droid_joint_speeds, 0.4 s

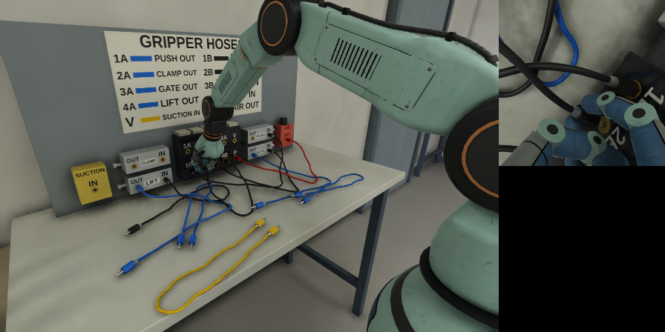R joints 2 54 67 4 28 -6, 718 -25 55, 40 1 -91, 91 1 40, 20, tips 0 28 100, 11 2 145, -14 -1 144. Torso joints 281. Base. Camera -42 385 413, 72 -58 -37, -63 -78 -1

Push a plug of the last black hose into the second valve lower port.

[0.01, 0.03, -0.06, 0.01, 0.03, -0.01, 0.97, 0.000, 0.000, 0.000, 0.000, 0.000, 0.000, 0.000, 0.000, 0.000, 0.000, 0.000, 0.000, 0.000]
